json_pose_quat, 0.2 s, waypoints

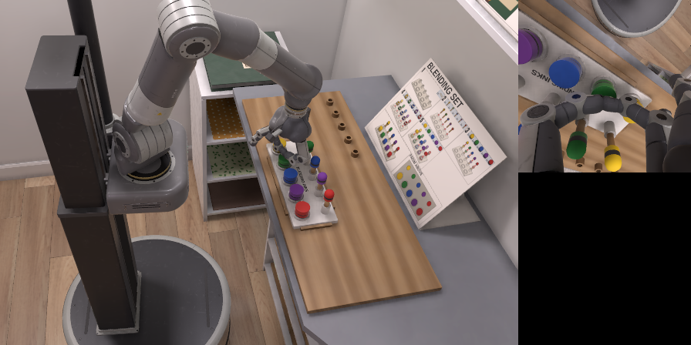R 443 65 67, -3 4 -100, -62 79 5, 0, tips 0 -12 155, 30 100 174, 0 4 156, -30 100 174. Base. Camera 179 -943 1098, 13 67 -73, 99 -12 7
{"arm": {"position": [0.443, 0.065, 0.067], "rotation": [0.009, 0.327, -0.945, -0.026], "gripper": 0.000, "thumb": [0.000, -0.012, 0.155], "index": [0.030, 0.100, 0.174], "middle": [0.000, 0.004, 0.156], "ring": [-0.030, 0.100, 0.174]}, "base": [0.000, 0.000, 0.000]}

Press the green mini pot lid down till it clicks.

{"arm": {"position": [0.443, 0.065, 0.058], "rotation": [0.009, 0.326, -0.945, -0.023], "thumb": [0.000, -0.010, 0.153], "index": [0.030, 0.091, 0.178], "middle": [0.000, -0.002, 0.153], "ring": [-0.030, 0.091, 0.178]}}
